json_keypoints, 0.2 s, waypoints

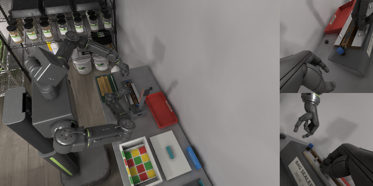R 485 178 927, 51 29 -81, 70 40 58, 0, tips 12 42 102, 19 46 106, 3 45 105, -10 42 102, -24 44 92. L 519 339 932, 0 0 -100, -87 50 0, 15, tips 13 -19 104, 13 -57 105, 5 -37 63, -8 -34 55, -18 -33 50. Base. Camera 233 -575 1978, 26 54 -80, 93 -35 7
{"right": {"points": [424.7, 143.3, 1024.6, 478.4, 173.8, 921.3, 492.5, 181.9, 932.9], "thumb": [11.9, 42.2, 101.6], "index": [19.0, 45.6, 106.5], "middle": [2.8, 44.8, 105.1], "ring": [-10.3, 41.8, 102.3], "little": [-23.7, 43.5, 91.6]}, "left": {"points": [519.0, 338.4, 1051.6, 504.2, 347.6, 931.7, 534.2, 330.2, 931.6], "thumb": [12.7, -19.5, 104.3], "index": [12.9, -56.7, 105.0], "middle": [4.9, -36.8, 62.5], "ring": [-8.4, -33.9, 55.1], "little": [-18.1, -32.8, 49.9]}, "base": [0.0, 0.0, 0.000]}

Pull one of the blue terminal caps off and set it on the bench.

{"right": {"points": [427.8, 145.0, 1016.0, 480.3, 174.6, 911.8, 494.5, 182.8, 923.2], "thumb": [14.4, 54.4, 95.6], "index": [17.5, 33.4, 100.7], "middle": [3.9, 38.3, 102.5], "ring": [-10.3, 37.8, 102.3], "little": [-22.7, 39.5, 91.6]}, "left": {"points": [521.1, 314.0, 1059.6, 507.7, 321.0, 939.6, 534.4, 307.7, 939.5], "thumb": [13.2, -25.9, 103.4], "index": [13.4, -51.8, 104.1], "middle": [4.9, -36.8, 61.5], "ring": [-8.5, -33.7, 55.2], "little": [-17.9, -32.8, 50.0]}, "base": [0.5, -0.4, 0.001]}
